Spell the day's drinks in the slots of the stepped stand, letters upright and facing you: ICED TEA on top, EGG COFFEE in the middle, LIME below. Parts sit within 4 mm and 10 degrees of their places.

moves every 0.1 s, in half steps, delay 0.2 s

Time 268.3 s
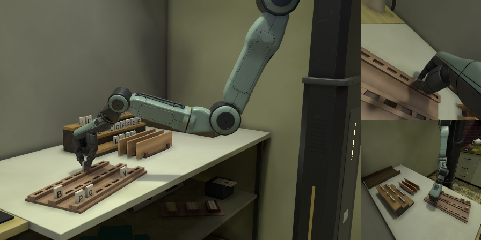C512 R420605582495600502410495544000t519545648i522569650m508552588r487549577e537564571

R500482516500482500500i501495499m500500496r500500497
R500488523500476500500t501506498m500500496r500500497
R501494530499470498500m500500496r500501497
R501496530499466498500
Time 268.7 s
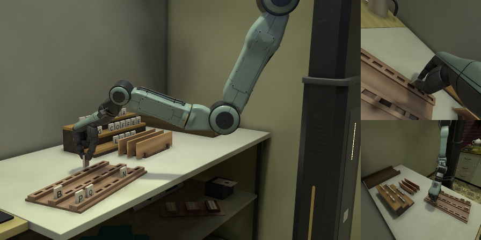C512 R420600584495600502407495537000t519545649i522568650m508552583r487549573e536564572

R500496531498464501500m500501498r499501498
R500498531498464501500
R501500532500466500500
R501500530500466500500
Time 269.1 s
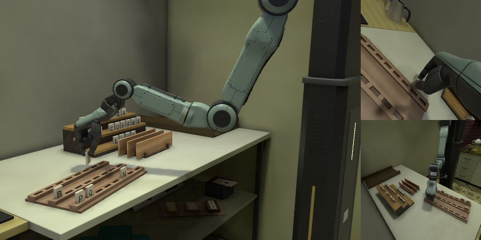C512 R420599590495600500401495512000t519546648i522569650m508552579r487550570e536563577

R501500530500464500500
R501502530500464500500
R500502531498464501500
R501504530498464501500
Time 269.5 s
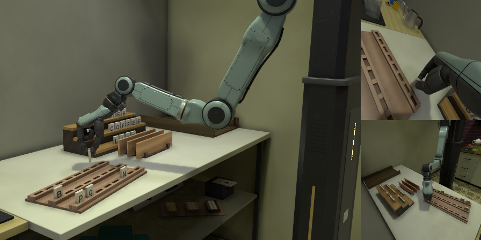C512 R420599596496600499401495485000t519546648i522569650m508553578r486550570e533561583

R501504530500466500500
R501504530500466500500
R500504531500464500500
R498506529500464500500
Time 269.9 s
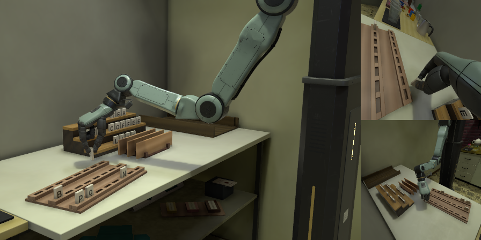C512 R420600603495600498409495459000t519546648i522569650m508553578r486550570e527557589

R501508530500464500500
R501508530500464500500
R500508531500464500500
R500508531500466500500
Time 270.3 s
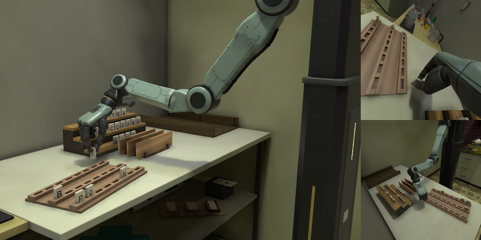C512 R421602609496600497424495435000t519546648i522569650m508553578r486550570e520551597

R500512528500468500500
R501514525500472500500
R501516521500480500500
R501516513500488500500
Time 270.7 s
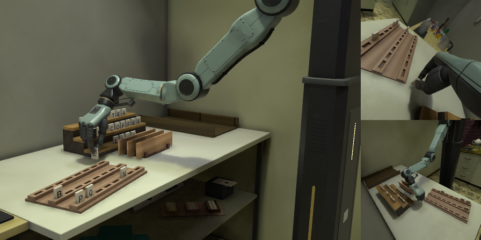C512 R420604616497600495444494418000t519546648i522569650m508553578r486550570e510540606

R501510506502494499500
hold
hold
hold
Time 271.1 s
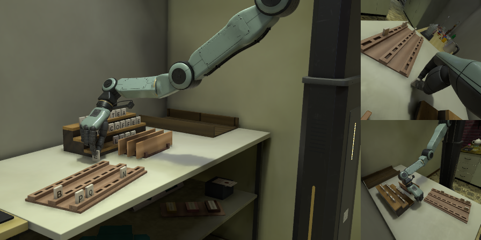C512 R421607619497600495453494412000t519546648i522569650m508553578r486550570e505533610

hold
R501504502497500502500
R502506503492500502500t501504499i500496499r500501500
R502506503t500501500i500499500r500501500
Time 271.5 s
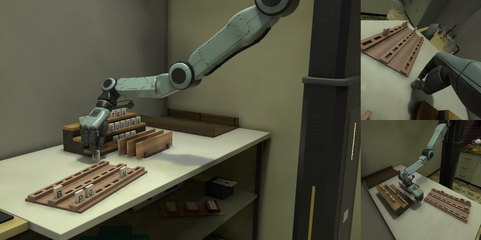C512 R421607619497600495453494412000t519546648i522569650m508553578r486550570e505533610

R501504502498500501500t500499500i500501500r500499500
R501504502r500499500
R500502500t500499500i500501500
Rt500499500i500501500
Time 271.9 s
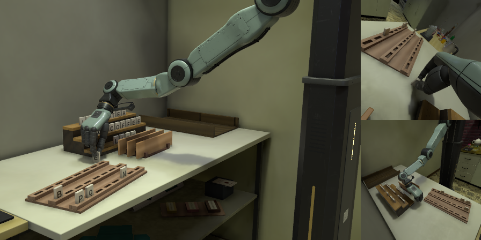C512 R421608619496600492453491412000t519544649i522570650m508553578r486550570e504531612

R500498500t500497500i499503500
R500488500t500494500i499505500m500500502r500499503
R502480499i499504500r500499506
R506474494507500496500m500497505r500499507
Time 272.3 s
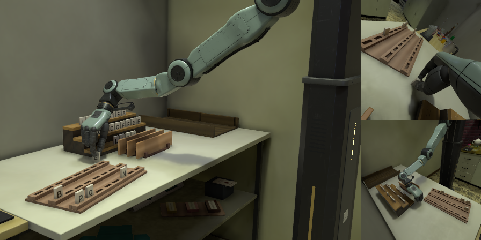C512 R421608619496600492453491412001t519543649i521571650m508553579r486550570e504531612

R508470490517500493500m500497506r501500506
R506476490514516492500r501500504
R503490493505540497500m500500503r500500503
R502500499500558500500m500501502
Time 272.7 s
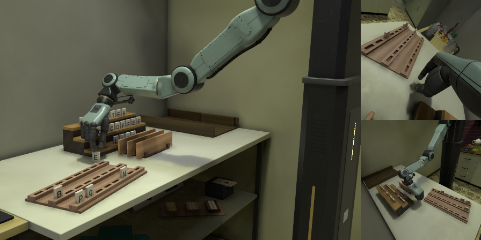C512 R422602618499600499451499413005t519538649i521575650m508550585r487549577e507536608

R501502502500568500500m500501502
R500500500500572500500
R499500498500572500500m500501502
R500500500501570502500
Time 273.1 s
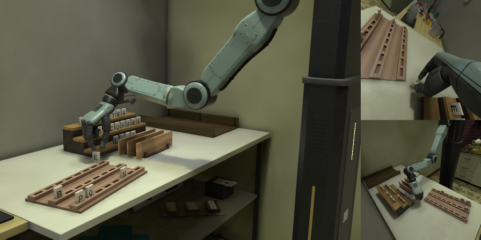C512 R423602618501600500418501443006t519538649i521575650m508551587r486549580e518549601

R500502500501568502500m500501502
R500502500500564500500
R500500500500562500500
R499502498502562499500
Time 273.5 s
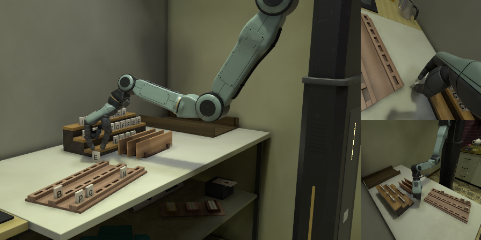C512 R423602618500600499400500493006t519538649i521575650m508552589r486549580e529558592

R499502498503562501500
R500500500503562501500
R500500500502562499500
R500502500499562498500
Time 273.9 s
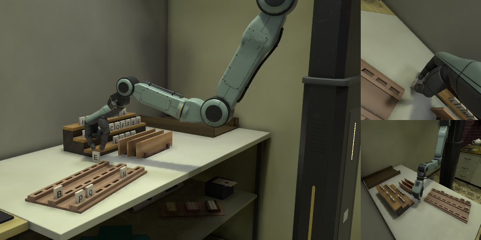C512 R423602618500600500408500539006t519538649i521575650m508552590r486549580e532561585

R499502498500564500500
R499502498502566499500
R499500498501570497500
R499500498501572497500
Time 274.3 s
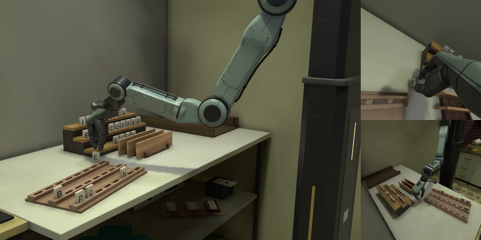C512 R423602618499600499437500578006t519538649i521575650m508552590r486549580e529560581

R498500501501572497500
R500500500501574497500
R499500498501574497500
R500500500501570497500
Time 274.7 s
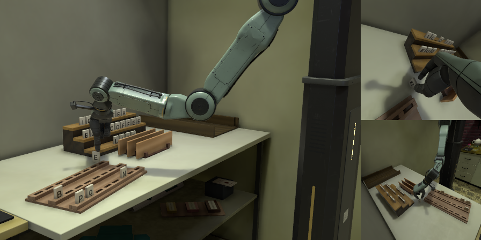C512 R423602618499600499487501599006t519538649i521575650m508552590r486549580e518554578

R500500500499564498500
R500498500499548498500
R500498500499524498500
hold
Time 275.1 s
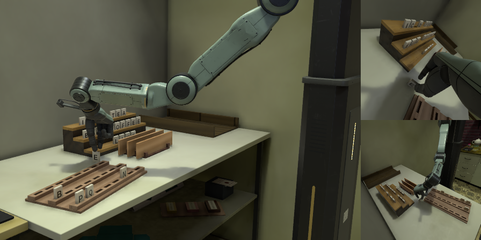C512 R422602618499600500537500593006t519538649i521575650m508552590r486549580e502541578

R502500499500500500500
hold
R500500500
R497504502502500499500
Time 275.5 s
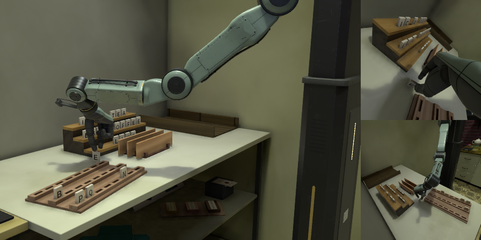C512 R423602618500600500543500590006t519538649i521575650m508552590r486549580e499537579

R492514502507502496500
R489524502509502495500t500503500i500496500
R492526502t500505500i501494500
R495522503i501494500
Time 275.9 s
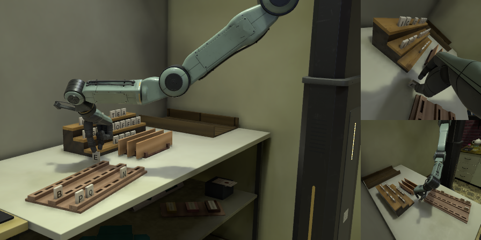C512 R422604619502600503543497590006t519538649i521575650m508552590r486549580e497535579

R499514503t500504500i501494500
R500508500t500504500i500494500
Rt500504500i500494500
R500502500t501503499i501496498m500501499
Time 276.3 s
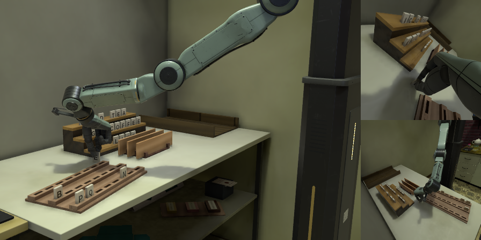C512 R421608619502600504543495590000t519543649i522568651m508552590r486549580e493530579

Rt501506498i501493497m500500497r500500496
R501496502m500499496
R499484503t500509498i501491498m500500496
R498474508500498500500m500500496r500500497
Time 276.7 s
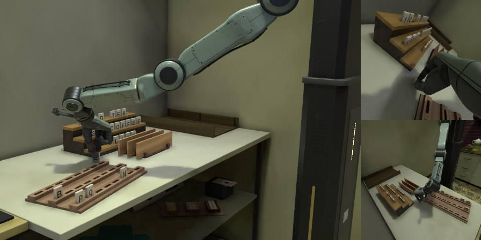C512 R421609619502600504543495590000t519544649i522567650m508552588r486549578e492530579

R495464519502490499500t501508498m500500496r500500497
R493460532500482500500
R492454545500474500500m500500496r500501497
R489452553500468500500
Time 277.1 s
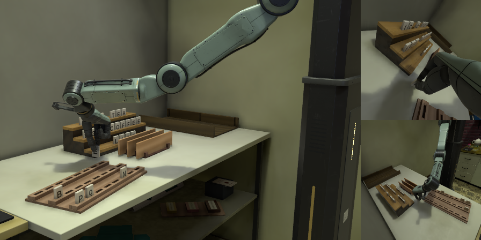C512 R420602622502600505539495592000t519544649i522566651m508552583r486549574e494532579

R489454556500464500500
R489458556501464502500m500501498r500501498
R489458556501464502500
R489462556500464500500
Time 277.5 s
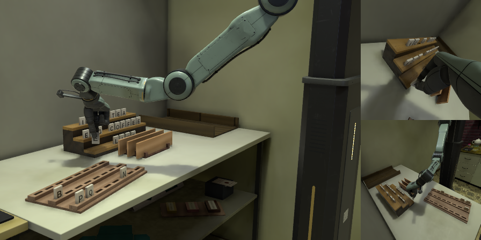C512 R417592634501600505515495599000t519544649i522566651m508552579r486550571e500538584

R488464554500464500500
R488466554501464502500
R490466554501464502500
R490466554501464502500
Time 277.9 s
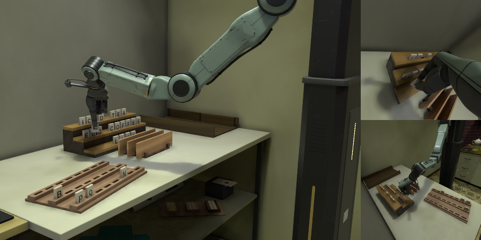C512 R415583646500600504487496599000t519544649i522566651m508553578r486550570e504541589

R489468556501466502500
R489470556501466502500
R488472554500464500500
R488474554500464500500
